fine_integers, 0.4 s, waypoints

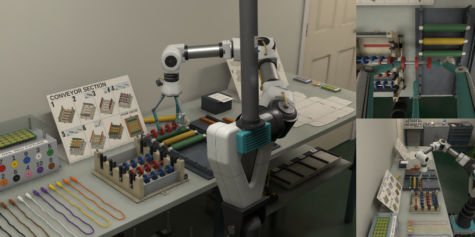R 548 -167 159, 0 -1 -100, -52 -86 1, 80, tips 0 -50 199, 45 29 200, -30 17 198. Base. Camera -913 1142 1033, 68 -62 -39, -68 -74 1
54828,-16731,15947,30208,-8386,-2,7971,0,-5034,19925,4483,2941,19959,-3009,1750,19815,0,0,0

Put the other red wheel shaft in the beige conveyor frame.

58678,-4084,15921,30278,-8412,69,6470,0,-3889,19814,3270,1360,19760,-2976,1740,19809,10,-24,3
